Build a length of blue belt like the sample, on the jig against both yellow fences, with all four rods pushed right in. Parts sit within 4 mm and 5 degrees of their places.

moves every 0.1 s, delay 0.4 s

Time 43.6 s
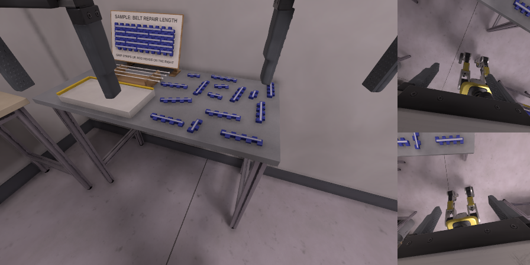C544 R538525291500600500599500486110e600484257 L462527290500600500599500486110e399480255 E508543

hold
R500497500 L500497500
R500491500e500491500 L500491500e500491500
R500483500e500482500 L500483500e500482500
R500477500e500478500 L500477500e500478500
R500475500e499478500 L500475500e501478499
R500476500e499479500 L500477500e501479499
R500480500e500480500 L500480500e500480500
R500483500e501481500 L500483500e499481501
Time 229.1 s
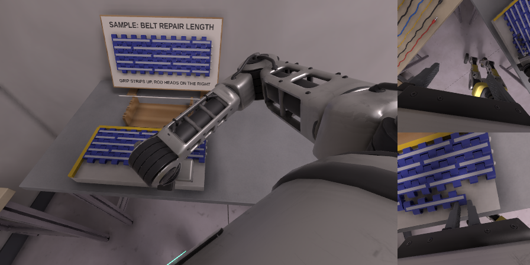C551 R486611296503594534600500493017e536553327 L408532235500600500585500553110e393499168 E468551

R498501506
R499501507
R500500508
R500500509
R500500506
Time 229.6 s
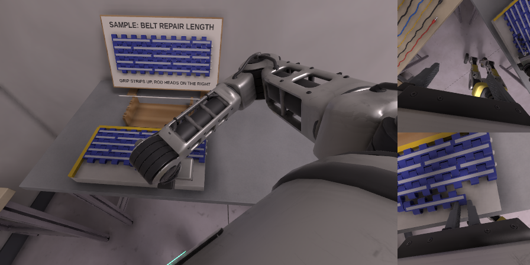C551 R485611297502594534600500493017e537552327 L408532235500600500585500553110e393499168 E468551

R500500503500500500510
R500500502500500500509
hold
hold
R500500499
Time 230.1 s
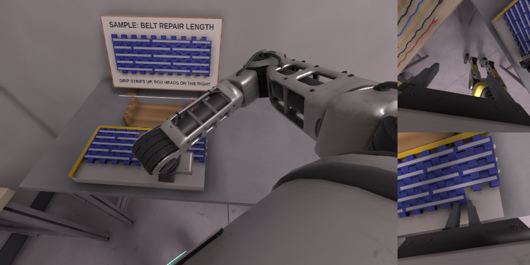C551 R485611301502594534600500493017e539551328 L408532235500600500585500553110e393499168 E468551

R500496498
R501492498
R505485505499497500500
R511481515498494500500
R520485528497491500500
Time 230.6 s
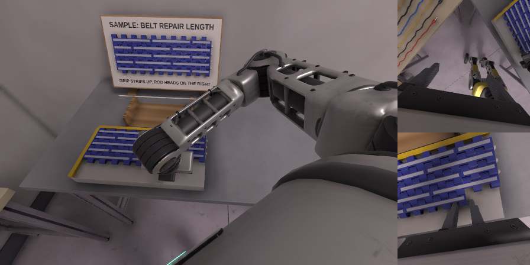C551 R485611301502594534600500493026e539551328 L408532235500600500585500553110e393499168 E468551

R528492538496489500500e559477501
R532497543496489500500
R533499543496488500500
R533500542496488499500
R534500541496488499500
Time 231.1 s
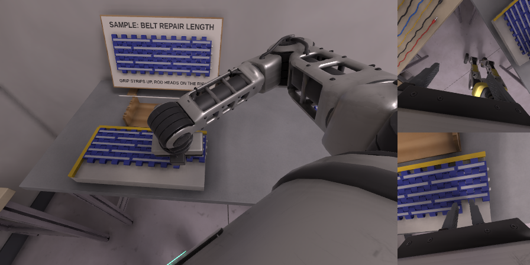C551 R493603312498595530600500506026e558542330 L408532235500600500585500553110e393499168 E468551

R536500540496487499500
R537499539496487498500
R539499538496487498500
R540500536496486498500
R542500533496486498500
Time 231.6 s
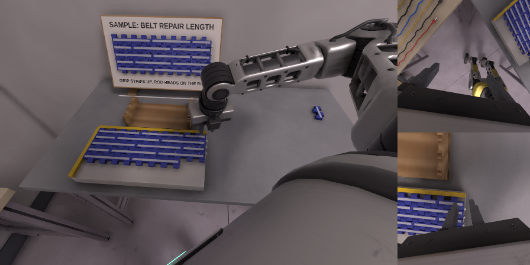C551 R512603335493598521596501528026e587536321 L408532235500600500585500553110e393499168 E468551

R544500531496486497500
R547500528496486497500
R549500525496486497500
R550500522497485496500
R551501519497485496500
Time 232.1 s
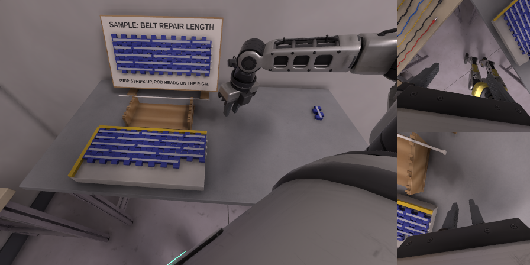C551 R537603356493599510585501553026e599533312 L408532235500600500585500553110e393499168 E468551

R553500515497486496500
R554500512497486496500
R556500508497486496500
R556500506497486496500
R556500503498486496500
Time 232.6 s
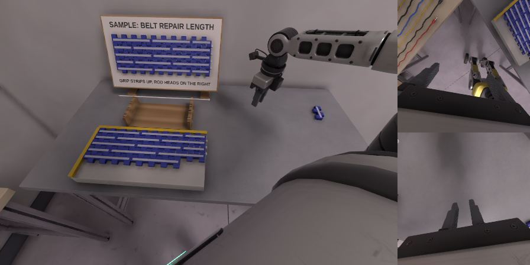C551 R562603366497600502569500572026e604532306 L408532235500600500585500553110e393499168 E468551

R556500501498487496500
R556500499498487495500
R555500497498487495500
R556502496499487495500
R555505495499487496500
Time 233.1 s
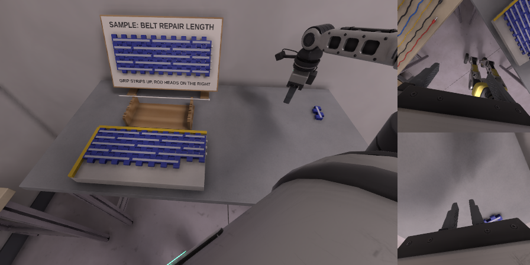C551 R593603368504600497549501587026e608531302 L408532235500600500585500553110e393499168 E468551

R551513495499488496500
R544521495499488495500
R528523497499490496500
R513521499500493497500
R503513500
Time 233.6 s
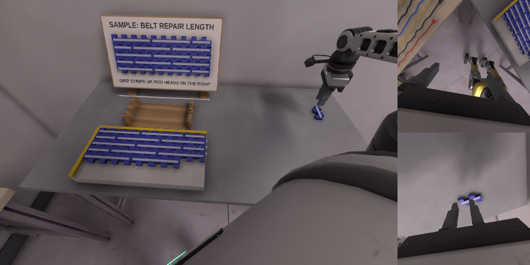C551 R626607366513599496525500597026e610531300 L408532235500600500585500553110e393499168 E468551

hold
R500500500
hold
R500501500
R499506500
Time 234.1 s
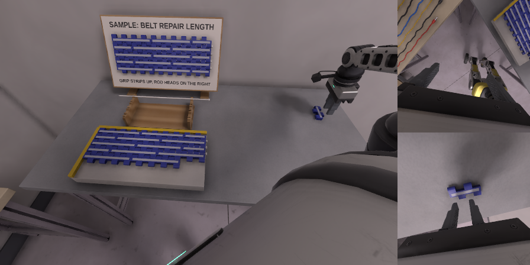C551 R631614365517598497516500599026e608532302 L408532235500600500585500553110e393499168 E468551

R498512500
R499513499
R500511500
R500507500
R499504500
R500502500
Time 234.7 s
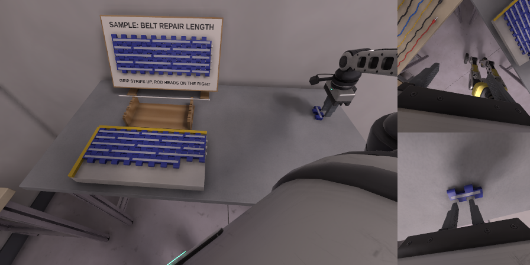C551 R631618365517598497516500599026e607534303 L408532235500600500585500553110e393499168 E468551

R500501500
hold
R500500500500500500474
hold
hold
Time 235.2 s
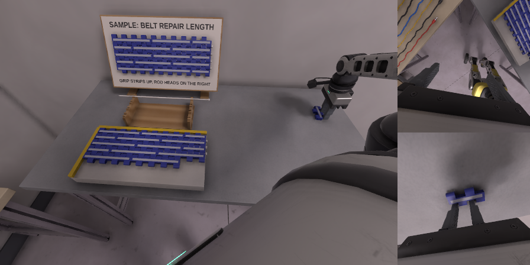C551 R631621365517598498516500599026e606535304 L408532235500600500585500553110e393499168 E468551

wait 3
R499485500500502500500
R496471498500504500500
R485465492500509500500
R471467485500513500500
R460476480500514500500
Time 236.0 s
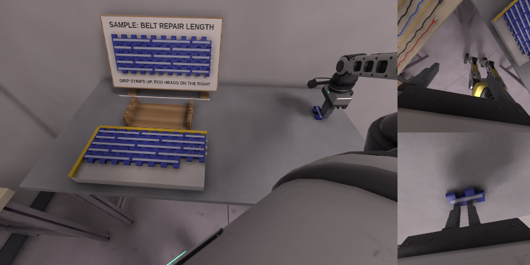C551 R631620365517598497516500599017e607534303 L408532235500600500585500553110e393499168 E468551

R454486476499514500500
R451494475499515501500
R451499474499515501500
R450501474499515501500
R450501474499515501500
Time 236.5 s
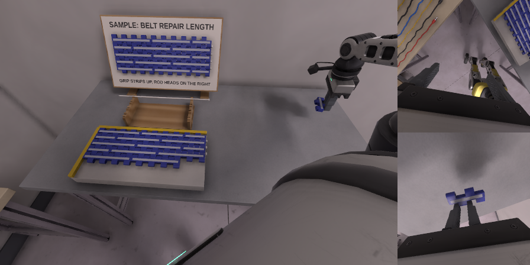C551 R614604357517598494538499592017e614527292 L408532235500600500585500553110e393499168 E468551

R450501474500515501500
R450501474500515501500
R450501474499515501500
R450501474499515500500
R450501474499514500500
